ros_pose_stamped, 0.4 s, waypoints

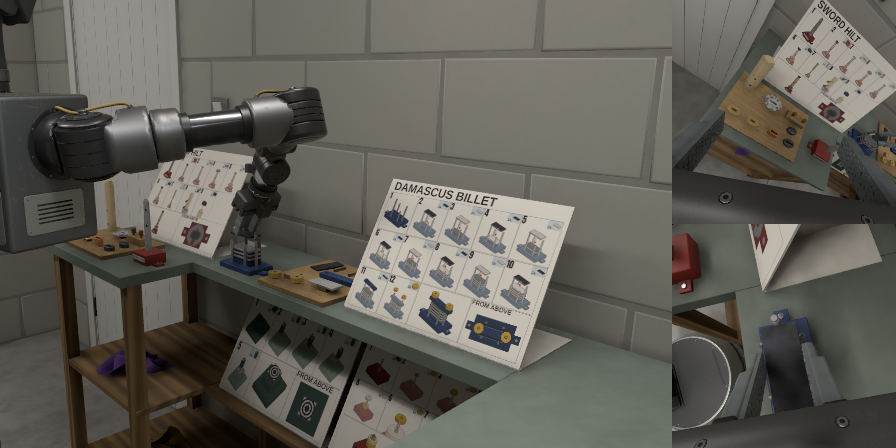R 575 -157 923, 12 53 -84, 98 -21 1, 35. L 351 426 1175, 73 -23 -64, 2 -93 36, 110. Base. Camera -618 -1226 1306, 81 54 -23, 56 -83 1
right_pose: {position: {x: 0.5750, y: -0.1566, z: 0.9230}, orientation: {x: -0.746, y: -0.603, z: -0.220, w: 0.174}}
right_gripper: {position: 0.0353}
left_pose: {position: {x: 0.3510, y: 0.4264, z: 1.1753}, orientation: {x: 0.903, y: 0.081, z: 0.389, w: 0.162}}
left_gripper: {position: 0.1100}
base: {forward: 0.0000, left: 0.0000, turn_left: 0.000}

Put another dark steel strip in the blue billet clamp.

right_pose: {position: {x: 0.5744, y: -0.1568, z: 0.8920}, orientation: {x: -0.746, y: -0.603, z: -0.221, w: 0.174}}
right_gripper: {position: 0.0004}
left_pose: {position: {x: 0.3510, y: 0.4263, z: 1.1753}, orientation: {x: 0.903, y: 0.081, z: 0.389, w: 0.162}}
